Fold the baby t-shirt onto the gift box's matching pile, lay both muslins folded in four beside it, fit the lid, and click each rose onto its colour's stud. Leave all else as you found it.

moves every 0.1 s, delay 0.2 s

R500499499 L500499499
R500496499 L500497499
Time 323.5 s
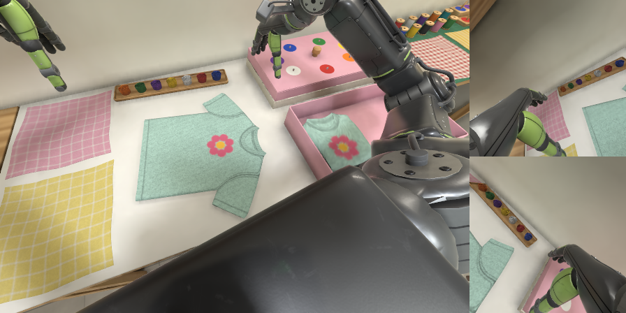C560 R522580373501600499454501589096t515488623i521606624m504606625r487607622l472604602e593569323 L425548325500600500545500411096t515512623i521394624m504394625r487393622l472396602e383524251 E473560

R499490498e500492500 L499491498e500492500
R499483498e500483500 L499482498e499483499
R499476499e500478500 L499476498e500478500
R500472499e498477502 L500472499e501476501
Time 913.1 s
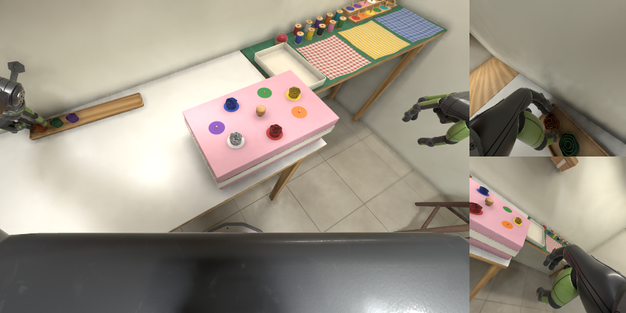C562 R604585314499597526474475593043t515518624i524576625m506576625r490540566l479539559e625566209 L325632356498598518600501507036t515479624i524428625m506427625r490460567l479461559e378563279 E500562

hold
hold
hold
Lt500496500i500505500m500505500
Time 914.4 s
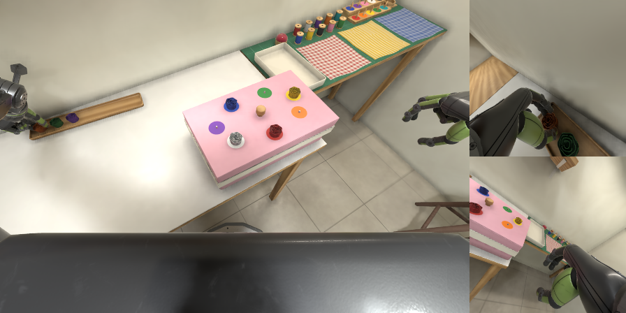C562 R604585314499597526474475593043t515518624i524576625m506576625r490540566l479539559e625566209 L325634356498598518600501507027t515475624i524434625m507432625r490460564l479461558e378564280 E500562

Lt501482495i499509498r500500497l501499498
hold
Lr500500497l500500498
hold
Lr500499498l500500498
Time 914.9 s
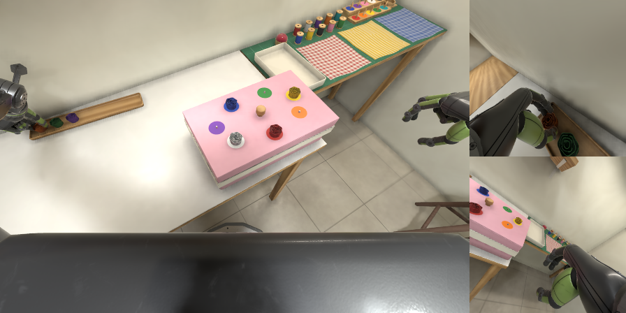C562 R604585314499597526474475593043t515518624i524576625m506576625r490540566l479539559e625566209 L325634356498598518600501507027t515474624i524434625m506432625r490460559l479460554e378564280 E500562

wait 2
L500496500r499499499l500499499
L501492499
L501488498
L501486497r500499499l500499499
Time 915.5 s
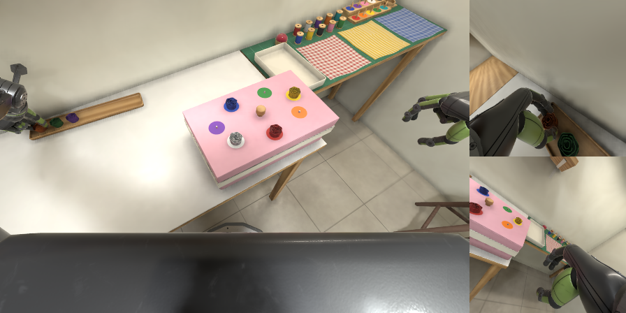C562 R604585314499597526474475593043t515518624i524576625m506576625r490540566l479539559e625566209 L325633356498598518600501507027t515474624i524434625m506432625r490459557l479460552e378564280 E500562

L504484496
L506482495
L510480493500501500500e490486485
L514479492500503500500
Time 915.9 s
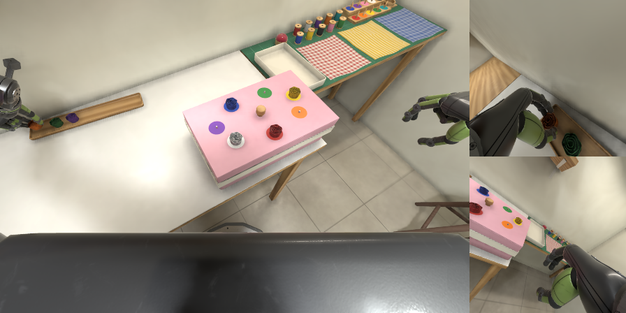C562 R604585314499597526474475593043t515518624i524576625m506576625r490540566l479539559e625566209 L326628355498598518600501507027t515474624i524434625m506432625r490458556l478458551e376561277 E500562

L519479492500505500500
L523480492500506500500t501479494i498510497m500511496r500499500
L528480492500506500500t502477493i498511497m500513496
L533480493500507500500t502474491i498513496m499514494
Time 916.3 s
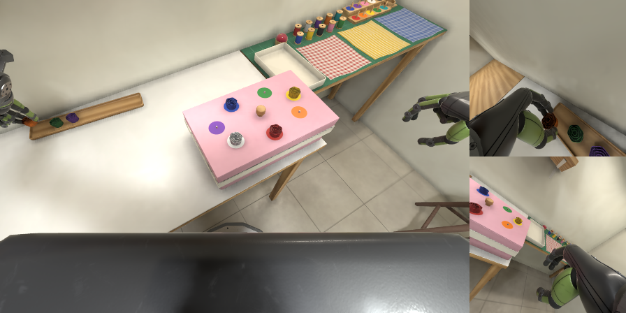C562 R604585314499597526474475593043t515518624i524576625m506576625r490540566l479539559e625566209 L331619352498598518600502503026t515474624i524434625m506432625r490458556l478458551e371556269 E500562

L536481495500509499500
L539482496499511499500
L542483497499513499500m500513495
L545483498500515500500
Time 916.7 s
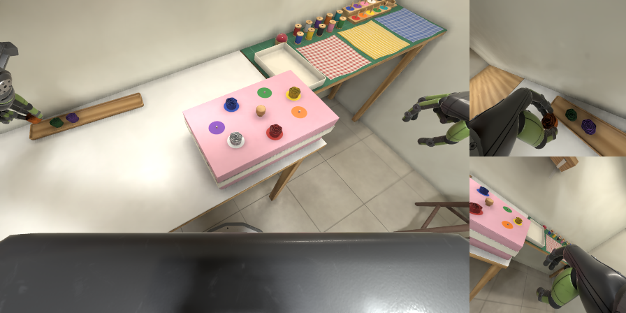C562 R604585314499597526474475593043t515518624i524576625m506576625r490540566l479539559e625566209 L345611349500598519600502492026t515474624i523434625m506432625r490457556l478458551e368552261 E500562

L546484499500515500500
L546485499500514499500
L546486500500513499500
L545488500499512499500
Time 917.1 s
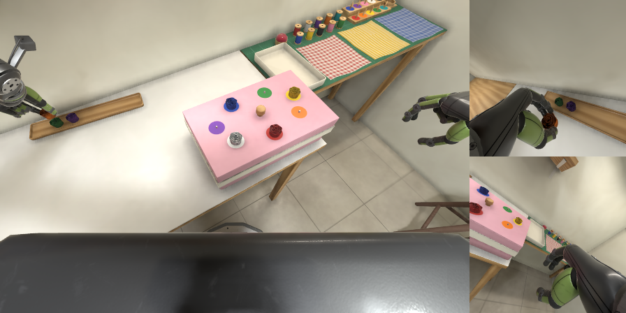C562 R604585314499597526474475593043t515518624i524576625m506576625r490540566l479539559e625566209 L363604347503598518596502472026t515474624i523434625m506432625r490457556l478458551e367550257 E500562

L546489501499512499500e501498508
L547489501500513500500e502497510
L547488501500514500500e503498512
L547490501500514500500e504500514
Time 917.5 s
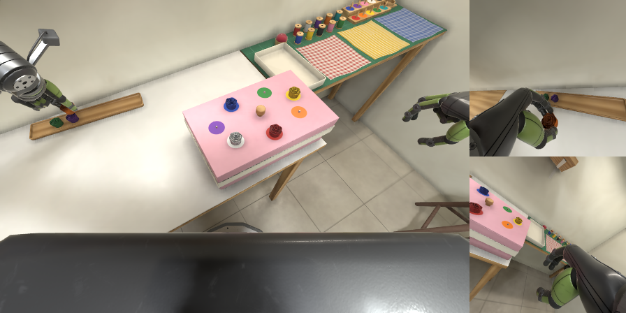C562 R604585314499597526474475593043t515518624i524576625m506576625r490540566l479539559e625566209 L383599347507598517589502454026t515474624i523434625m506432625r490457556l478458551e367550258 E500562

L547491502500513499500e505500517
L547492502500513499500
L545492502500513500500
L545493502499513500500
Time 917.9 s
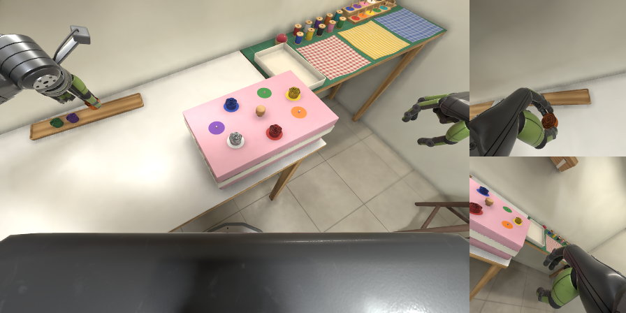C562 R604586314499597526474475593043t515518624i524576625m506576625r490540566l479539559e625566209 L404595347510598516578502437026t515474624i523434625m506432625r490457556l478458551e369550264 E500562

L546493502500513500500
L548494501500513500500
L548495501500513499500t501474491e516499528
L547495501500513499500e516498527
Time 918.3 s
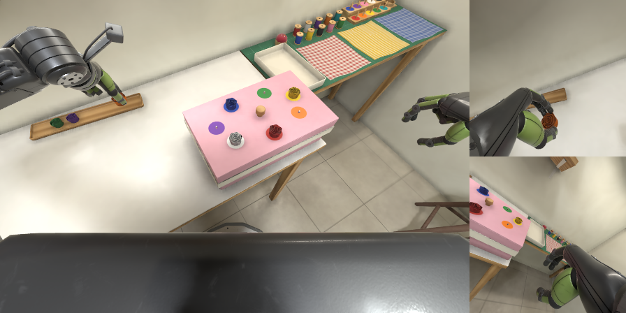C562 R604586314499597526474475593043t515518624i524576625m506576625r490540566l479539559e625566209 L424592348512598513564502424026t515474624i523434625m506432625r490457556l478458551e373551274 E500562

L546496501500514500500e518497527
L547496501500514500500
L547496501500513499500
L547498500500513499500
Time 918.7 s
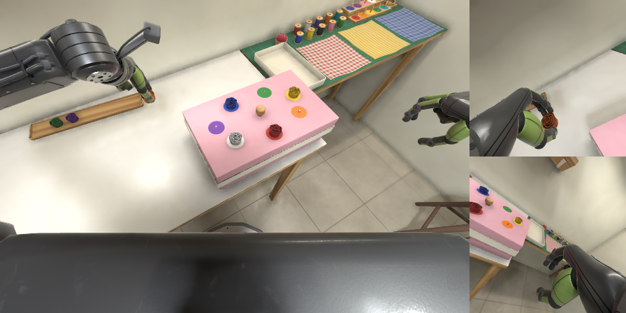C562 R604585314499597526474475593043t515518624i524576625m506576625r490540566l479539559e625566209 L445589348515598511548502412026t515474624i523434625m506432625r490457556l478458551e380550286 E500562

L547498500500514500500
L547498500500514500500
L547498500500514499500e529499523
L546499500500514499500e529496521
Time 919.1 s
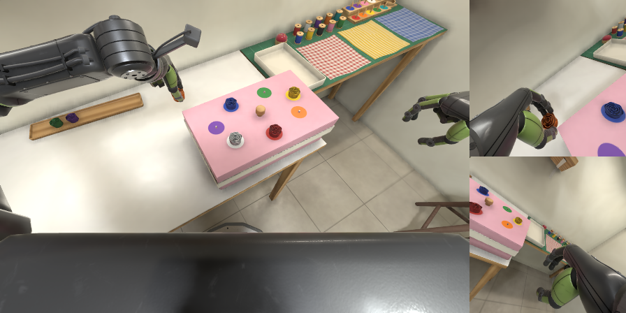C562 R604585314499597526474475593043t515518624i524576625m506576625r490540566l479539559e625566209 L463589348517598508532502405026t515474624i523434625m506432625r490457556l478458551e391550298 E500562

L546499500501514500500
L546500499501513500500
L545500499500512499500
L545500499500511499500
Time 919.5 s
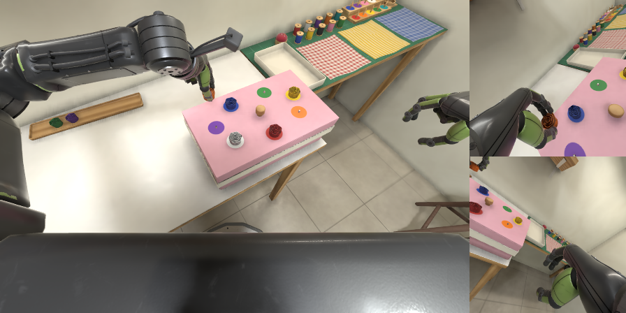C562 R604585314499597526474475593043t515518624i524576625m506576625r490540566l479539559e625566209 L486588348518598503509502400026t515474624i523434625m506432625r490457556l478458551e403550307 E500562

L545500499500511499500e536499514
L546501499500512500500e534499512
L546502499501512500500e535501510
L545503499501512499500e535503508
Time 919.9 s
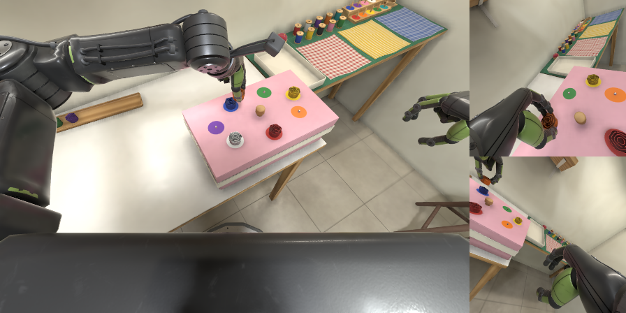C562 R604585314499597526474475593043t515518624i524576625m506576625r490540566l479539559e624566209 L506589347518598500491502400026t515474624i523434625m506432625r490457556l478458551e418550314 E500562

L542502499500512499500e532502506
L537502499500511500500e529502504
L533502499501511499500e528500503
L529503499501510499500e523503501
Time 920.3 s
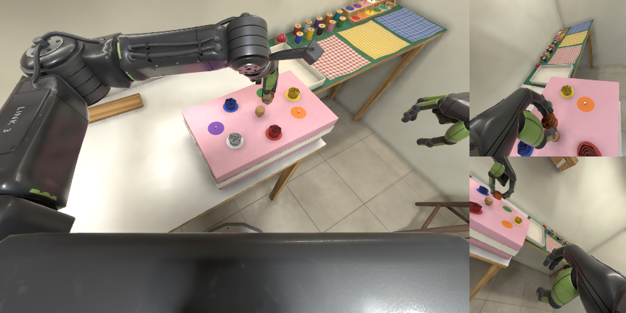C562 R604586314499597526474475593043t515518624i524576625m506576625r490540566l479539559e624566208 L526590347518598496474501404026t515474624i523434625m506432625r490457556l478458551e433551318 E500562

L526504499500507499500e524503501
Re500501500 L524504499500505499500
L520508499500503500500
L517505499501502500500
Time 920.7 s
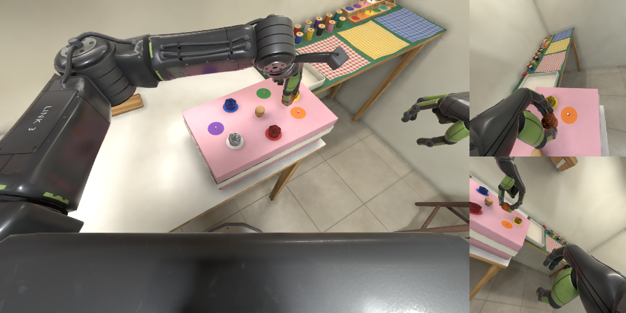C562 R604585314499596526474475593043t515518624i524576625m506576625r490540566l479539559e624566209 L539592346518598494460502408026t515474624i523434625m506432625r490457556l478458551e443552319 E500562

L512510499501502500500
L509509499501503499500
L505508499
L503506498500501500500
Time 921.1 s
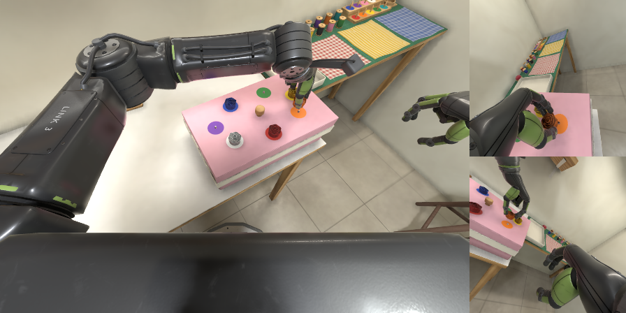C562 R604585314499597526474475593043t515518624i524576625m506576625r490540566l479539559e624565209 L547595346517598494456502410026t515474624i523434625m506432625r490457556l478458551e450553318 E500562

L501503499500501500500
hold
hold
hold
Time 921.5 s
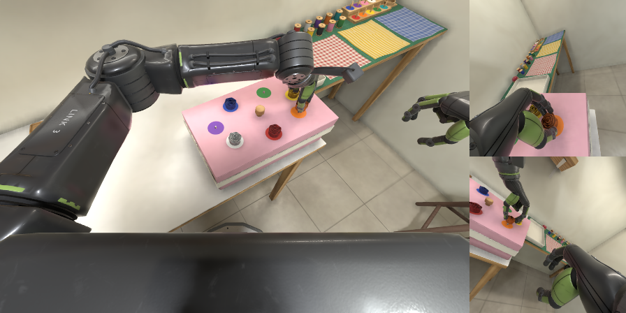C562 R604585314499597526474475593043t515518624i524576625m506576625r490540566l479539559e624565209 L549599346517598494454502411026t515474624i523434625m506432625r490457556l478458551e452555318 E500562

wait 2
L498498499
L498498498
hold
L499499499
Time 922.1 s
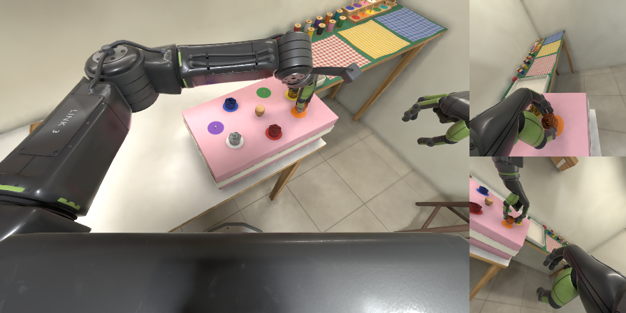C562 R604585314499597526474475593043t515518624i524576625m506576625r490540566l479539559e624566209 L549598346517598494454502411026t514474624i523434625m506432625r490457556l478458551e452555318 E500562

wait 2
L499501500
L500503500
L500504500
L499504500
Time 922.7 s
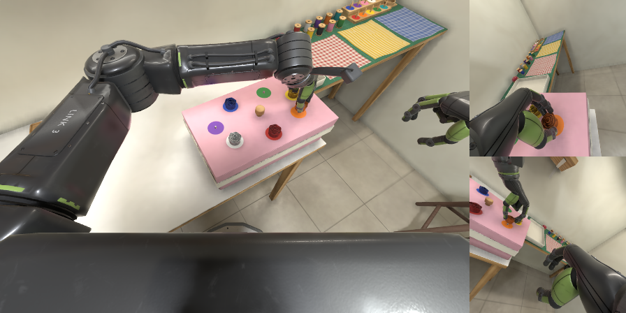C562 R604585314499597526474475593043t515518624i524576625m506576625r490540566l479539559e624566209 L549599346517598494454502411026t514474624i523434625m506432625r490457556l478458551e451555318 E500562

L499503500
L499503499
hold
hold
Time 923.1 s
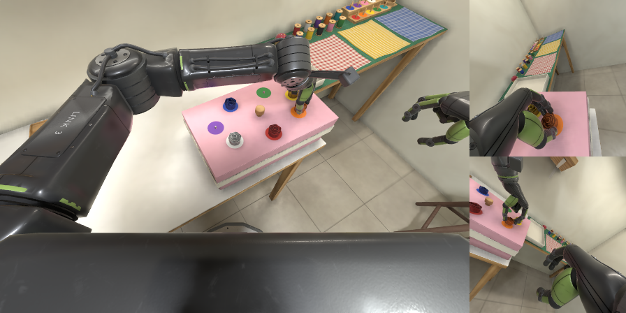C562 R604585314499597526474475593043t515518624i524576625m506576625r490540566l479539559e624565209 L549601347517598494454502411026t514474624i523434625m506432625r490457556l478458551e452556318 E500562

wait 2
L499499499
L499500499
L499502499
L499502499
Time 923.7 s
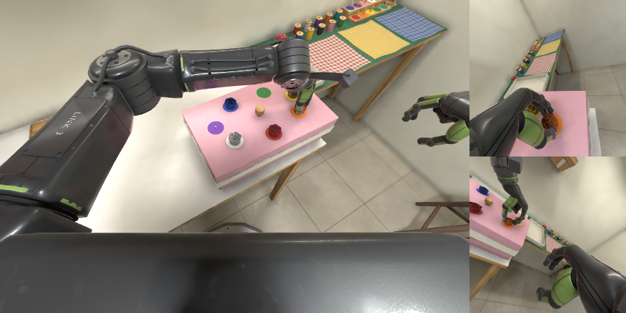C562 R604585314499597526474475593043t515518624i524576625m506576625r490540566l479539559e624566209 L549602346517598494454502411026t514474624i523434625m506432625r490457556l478458551e452557318 E500562

L498503499
L499503499
L499504499
L499499499
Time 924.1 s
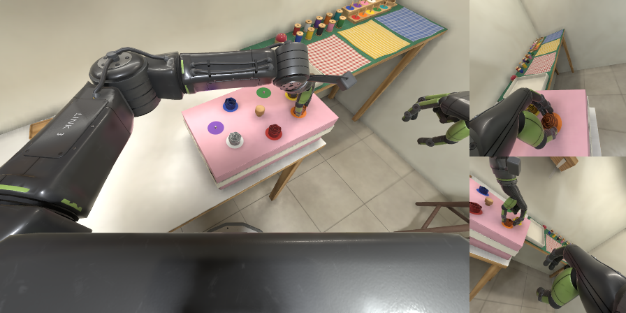C562 R604585314499597526474475593043t515518624i524576625m506576625r490540566l479539559e624566209 L549603346517598494454502411026t515474624i523434625m506432625r490457556l478458551e452557318 E500562

hold
hold
L499498499
hold
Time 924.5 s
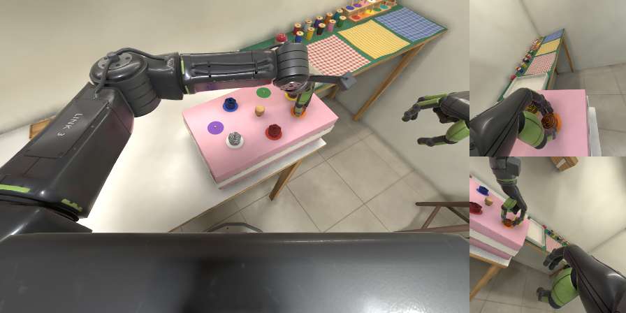C562 R604585314499597526474475593043t515518624i524576625m506576625r490540566l479539559e624566208 L549603346517598494454502411026t514474624i523434625m506432625r490457556l478458551e452558317 E500562

hold
L499499499
L499501499
L499504499
L499506499
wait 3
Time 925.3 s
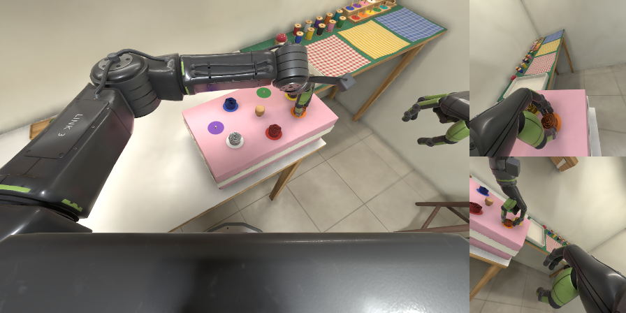C562 R604585314499597526474475593043t515518624i524576625m506576625r490540566l479539559e624566209 L549603347517598494454503411026t514474624i523434625m506432625r490457556l478458551e452558318 E500562

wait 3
L499500500
L499501499
L499500499
L499498499
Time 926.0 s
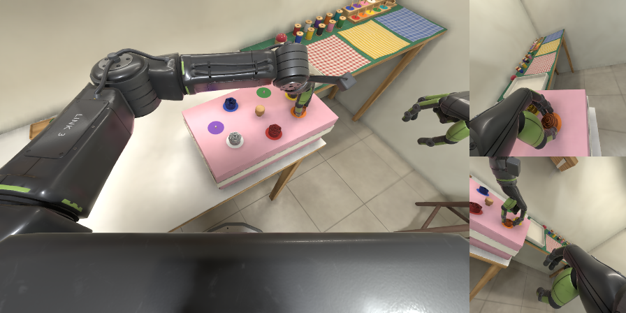C562 R604585314499597526474475593043t515518624i524576625m506576625r490540566l479539559e624566209 L549603346517598494454502411026t514474624i523434625m506432625r490457556l478458551e452558318 E500562

L499497499
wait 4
L499499499
Lt501481494i499509497m500511496
Lt500493499i500503499m500504499
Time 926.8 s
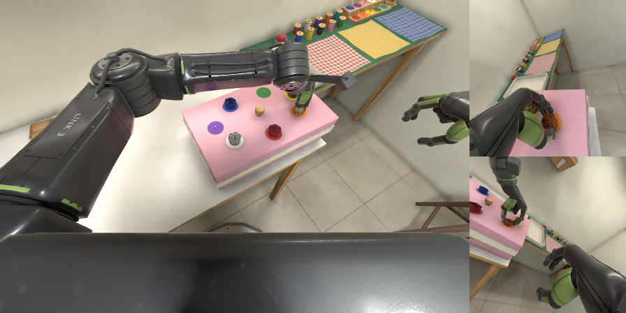C562 R604585314499597526474475593043t515518624i524576625m506576625r490540566l479539559e624565209 L549603346517598494454502411026t514474624i523434625m506432625r490457556l478458551e452558317 E500562

Lt500501500i500499500m500499500
Lt500503500i500497500m500497500
Lt500504500i500496500m500496500
hold
Li500497500r500501502l500501501
Lr500503503l500502504
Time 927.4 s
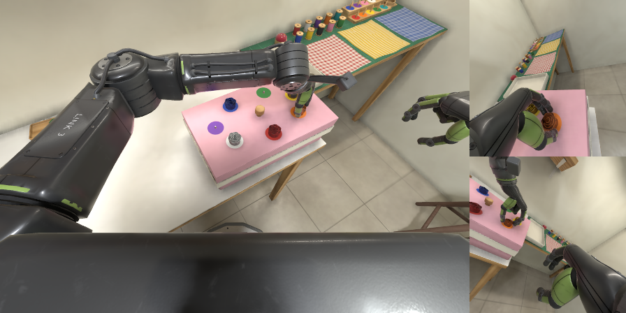C562 R604585314499597526474475593043t515518624i524576625m506576625r490540566l479539559e624566209 L549603346517598494454502411034t514478624i524430625m506428625r490457556l478458551e452558318 E500562

Li500498500r500503504l500501503
Lt501500500r500501506l501501505
Lr500500505
Lr500500504l500500503
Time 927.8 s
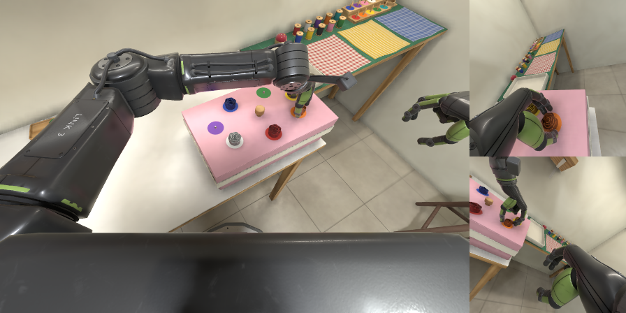C562 R604585314499597526474475593043t515518624i524576625m506576625r490540566l479539559e624566209 L549603346517598494454502411037t514480624i524427625m506427625r490460560l478460554e452558318 E500562

Ll500500502
Lr500500502l500500502
L500496499
L501492499
L502489499l501501501
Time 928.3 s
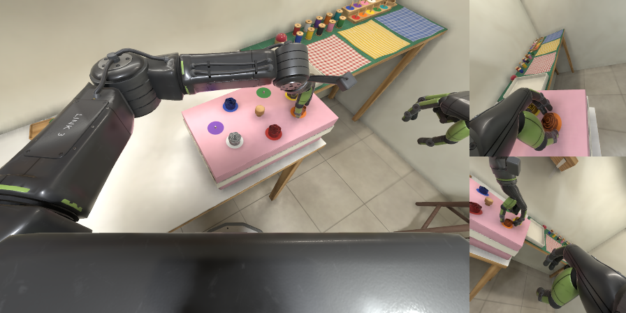C562 R604585314499597526474475593043t515518624i524576625m506576625r490540566l479539559e624566209 L549603346517598494454502411037t515480624i524427625m506427625r490460565l478460558e452558318 E500562

L501487499
L497484499500499500500
L492482499500498500500e497484502
L485484500500495500500e490484502
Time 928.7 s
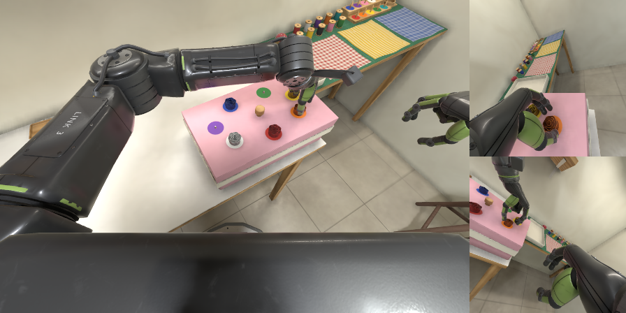C562 R604585314499597526474475593043t515518624i524576625m506576625r490540566l479539559e624565209 L550599346517598494454502411037t515480624i524427625m506427625r490460566l479461560e453556318 E500562

L478487500500493500500e487488502
L473490500500492500500
L469492501499493501500
L466492502499493501500
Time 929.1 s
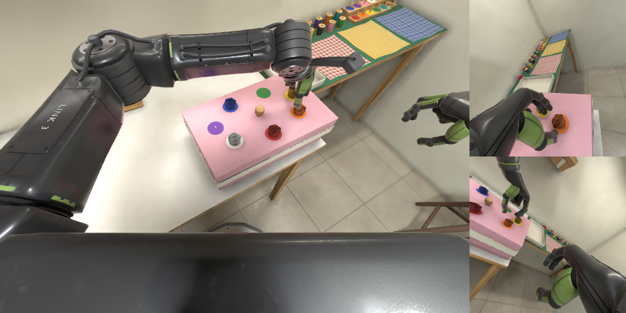C562 R604586314499597526474475593043t515518624i524576625m506576625r490540566l479539559e624566209 L544593346517598495460502408037t515480624i524427625m506427625r490460566l479461560e448551318 E500562

L462494502499491500500
L458495502500489500500e469496497
L456496502500487501500e469494496
L455496502499487501500
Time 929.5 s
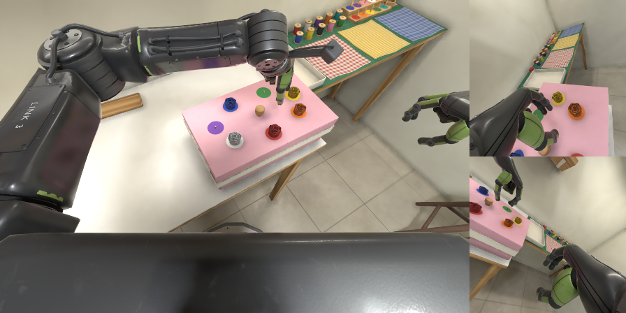C562 R604585314499597526474475593043t515518624i524576625m506576625r490540566l479539559e624565209 L532590347517598496469501405037t515480624i524427625m506427625r490460566l479461560e437549318 E500562

L455497501499488501500i500499500
L455496501499488501500t500495500i500501500m500502500r500500499l500500499
L452498502499488501500t500500501i500499500m501500500r499500500
L451499502499488501500t500495499i500503500m500503499r500500499e467496488
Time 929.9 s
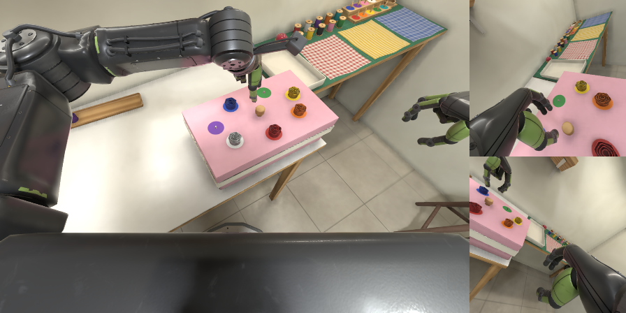C562 R604585314499597526474475593043t515518624i524576625m506576625r490540566l479539559e624566208 L512589349517598499490501401038t515480624i524427625m506427625r490460566l479461560e423548316 E500562

L450500501499488501500t500502500i500501500m500499500r500500501l500500501
L452500500499488501500m500499500
L453500500500488501500
L454501500500488501500t500501500
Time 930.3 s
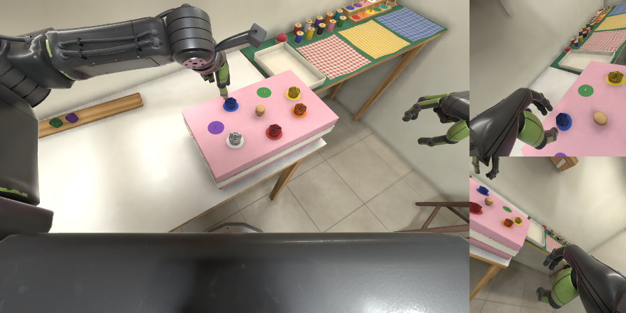C562 R604585314499597526474475593043t515518624i524576625m506576625r490540566l479539559e624566209 L491588350516599501508500400032t515476624i524428625m506429625r490460566l479461559e408547310 E500562

L453502500499488501500e473498481
L452502499499487501500
L450503499499487501500
L452504499499487501500
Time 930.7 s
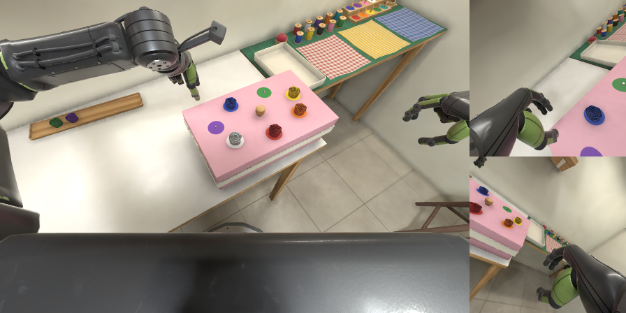C562 R604585314499597526474475593043t515518624i524576625m506576625r490540566l479539559e625566209 L471589351515599503526499403036t515479624i524428625m506427625r490460567l479461560e396548303 E500562

L453504499499487501500
L454504499500488500500
L454505499500488500500e481498476
L454506499499487501500
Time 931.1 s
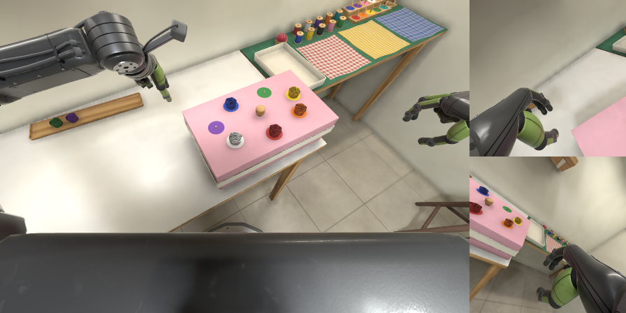C562 R604585314499597526474475593043t515518624i524576625m506576625r490540566l479539559e625566209 L450591351513599505544498410036t515479624i524428625m506427625r490460567l479461560e385549293 E500562

L454505499499487501500
L453506499500487501500
L451507499500487501500
L452508500499487501500
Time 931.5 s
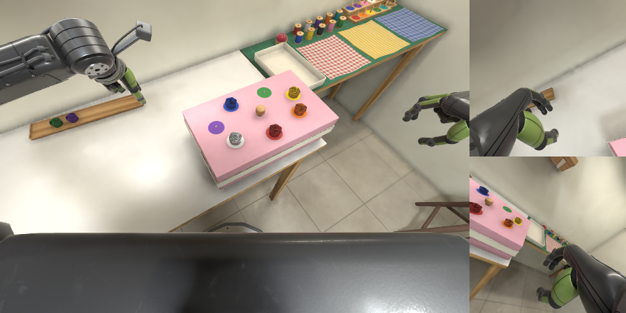C562 R604585314499597526474475593043t515518624i524576625m506576625r490540566l479539559e625566209 L431593351512599506560498420036t515479624i524428625m506427625r490460567l479461560e377549282 E500562

L454508500499487501500
L456508500500488501500
L456508501500488501500e493497485
L454509501500487501500
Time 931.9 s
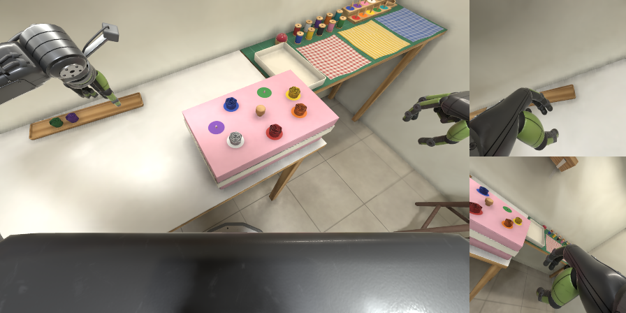C562 R604585314499597526474475593043t515518624i524576625m506576625r490540566l479539559e625566209 L411597351509599507574498433036t515479624i524428625m506427625r490460567l479461560e373550273 E500562

L453510502500486501500
L453511502499487501500
L454511502499489501500
L455511503500490501500
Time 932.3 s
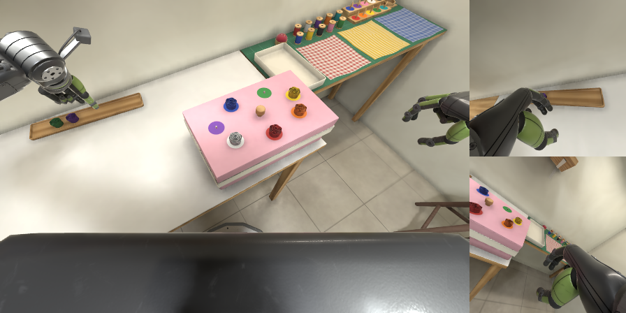C562 R604585314499597526474475593043t515518624i524576625m506576625r490540566l479539559e625566209 L391601352507599509586499449036t515479624i524428625m506427625r490460567l479461560e370550268 E500562

L456512504500490501500
L458512504500490501500
L460512504500490501500
L462511504500490501500
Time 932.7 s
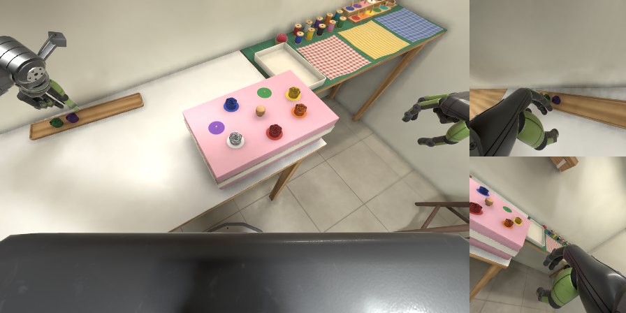C562 R604585314499597526474475593043t515518624i524576625m506576625r490540566l479539559e625566209 L371607354505600508593499463036t515479624i524428625m506427625r490460567l479461560e370551266 E500562

L465510505500490501500e504501510
L469511504500490501500
L472510504500491501500
L475510504500494501500
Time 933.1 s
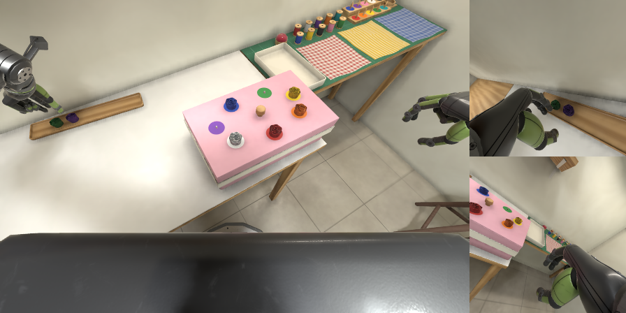C562 R604585314499597526474475593043t515518624i524576625m506576625r490540566l479539559e625566209 L355612356503600508597499477036t515479624i524428625m506427625r490460567l479461560e371553269 E500562

L478510505
L481511504500499501500
L484511504500498501500
L489509505
